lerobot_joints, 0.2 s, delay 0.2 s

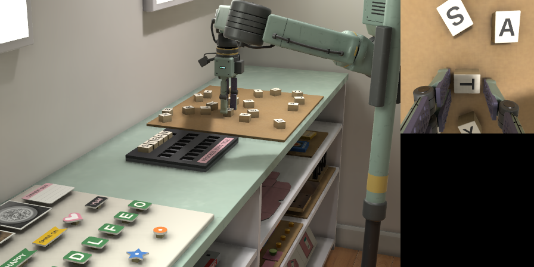R joints -72 106 94 107 76 82 -71, 682 150 38, 0 0 -100, -61 79 0, 39. Torso joints 555. Base. Camera -855 1239 547, 80 -52 -30, -54 -84 0
{"j1.pos": -72.0, "j2.pos": 106.0, "j3.pos": 94.2, "j4.pos": 107.4, "j5.pos": 75.9, "j6.pos": 81.6, "j7.pos": -71.2, "grip.pos": 33, "t1.pos": 554.5, "forward.pos": 0.0, "left.pos": 0.0, "turn_left.pos": 0.0}

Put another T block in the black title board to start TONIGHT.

{"j1.pos": -71.9, "j2.pos": 105.9, "j3.pos": 94.5, "j4.pos": 107.2, "j5.pos": 76.1, "j6.pos": 81.5, "j7.pos": -71.1, "grip.pos": 0, "t1.pos": 554.6, "forward.pos": -0.2, "left.pos": 0.2, "turn_left.pos": 0.0}
